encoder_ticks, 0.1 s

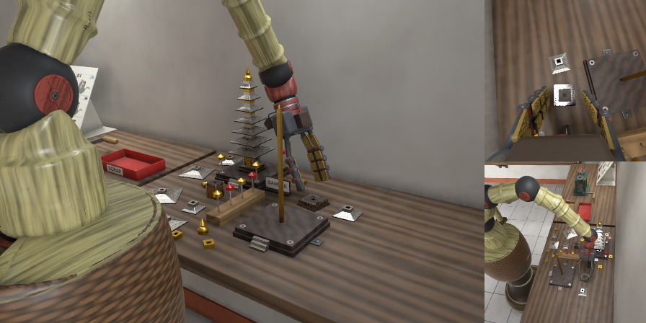R joints -2 35 33 75 -32 47 126, 648 -87 71, -8 -40 -92, -98 17 1, 70. Torso joints 253. Base. Camera -257 -604 514, 73 59 -35, 61 -79 -5
2026,2442,2422,2907,1679,2583,3486,70,253,0,0,2048

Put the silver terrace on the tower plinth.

2026,2451,2427,2900,1670,2574,3501,70,253,0,0,2048
